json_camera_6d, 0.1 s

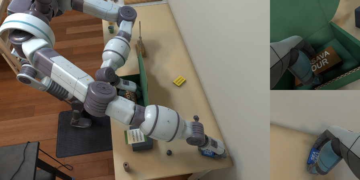R 394 325 1039, 5 56 83, 96 21 -20, 59, tips 21 16 153, 30 95 154, 6 96 155. L -30 43 1229, 5 54 84, -99 15 -4, 65, tips 21 -15 153, 30 -100 154, 6 -101 154. Base. Camera 1079, -3 -55 -84
{"right": {"position": [0.394, 0.325, 1.039], "rotation": [0.288, -0.802, 0.523, 0.956, 0.213, -0.200], "gripper": 0.059, "thumb": [0.021, 0.016, 0.153], "index": [0.030, 0.095, 0.154], "middle": [0.006, 0.096, 0.155]}, "left": {"position": [-0.030, 0.043, 1.229], "rotation": [0.146, 0.825, -0.546, -0.988, 0.151, -0.037], "gripper": 0.065, "thumb": [0.021, -0.015, 0.153], "index": [0.030, -0.100, 0.154], "middle": [0.006, -0.101, 0.154]}, "base": [0.000, 0.000, 0.000]}

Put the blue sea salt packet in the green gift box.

{"right": {"position": [0.395, 0.327, 1.041], "rotation": [0.289, -0.801, 0.524, 0.956, 0.212, -0.203], "gripper": 0.043, "thumb": [0.021, 0.017, 0.153], "index": [0.030, 0.091, 0.154], "middle": [0.006, 0.091, 0.155]}, "left": {"position": [-0.029, 0.047, 1.234], "rotation": [0.146, 0.825, -0.545, -0.988, 0.151, -0.037], "gripper": 0.065, "thumb": [0.021, -0.014, 0.153], "index": [0.030, -0.101, 0.154], "middle": [0.006, -0.102, 0.154]}, "base": [0.000, 0.000, 0.000]}
